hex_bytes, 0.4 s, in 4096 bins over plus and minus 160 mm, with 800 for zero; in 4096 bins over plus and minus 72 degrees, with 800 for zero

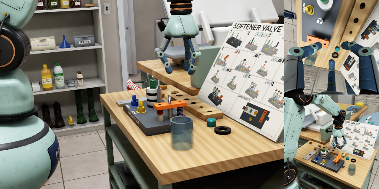R 104 180 917, -1 100 0, 100 1 7, 55, tips 0 -35 147, 31 18 147, -30 18 146. Base. Camera 340, -1 26 96, 100 5 0

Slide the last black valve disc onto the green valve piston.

4AFACE9867FF8059369C7800800800800800800800800800800800800
